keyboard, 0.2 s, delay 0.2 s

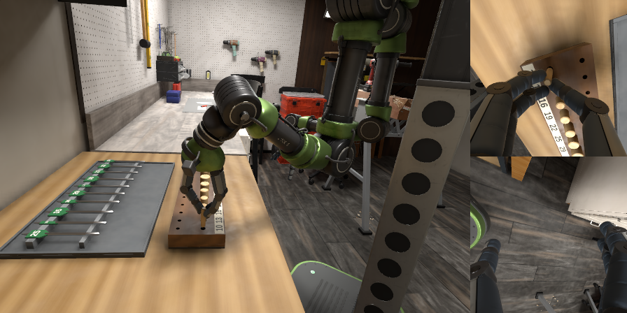R 262 486 1235, -28 93 26, -45 -36 82, 126, tips 0 -75 146, 12 74 147, -12 74 147. L -48 298 499, 5 100 -5, -95 6 31, 0, tips 0 9 145, 12 -11 147, -12 -6 146. Base. Camera 1177, 2 34 94, 100 -6 0

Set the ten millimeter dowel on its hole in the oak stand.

L> a1 f3 w1 k1
